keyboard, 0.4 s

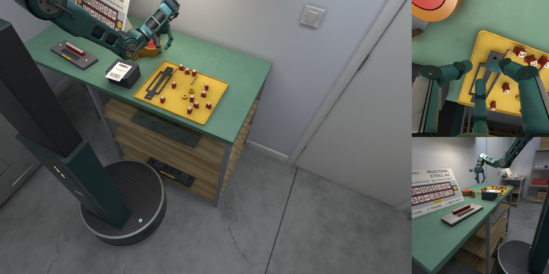R -182 813 1084, -2 100 -4, 80 0 -59, 29, tips 0 -23 152, 20 12 153, -19 11 152. Base. Camera 1836, 4 82 56, 100 -5 0

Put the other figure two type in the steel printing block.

> d83 f28 s23 i2 e10 l1
